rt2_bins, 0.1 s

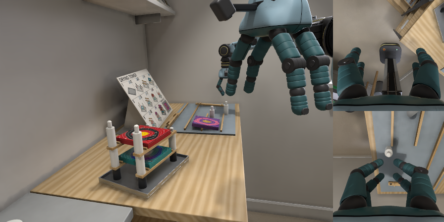R 36 -741 126, 1 0 -100, 81 -58 0, 20, tips 18 -18 131, 19 18 131, -19 18 131, -19 -18 131. L 496 42 303, 0 0 -100, 0 -100 0, 112, tips 19 66 131, 19 -66 131, -19 -66 131, -19 66 131. Base. Camera 739 294 372, -31 -91 -26, -94 34 -6

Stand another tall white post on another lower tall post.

0 129 128 125 128 128 128 210 128 128 128 128 128 128 128 128 128 128 128 128 128 128 128 128 128 128 0 128 128 128 128 128 128 128 128 128 128 128 128 128 128 128
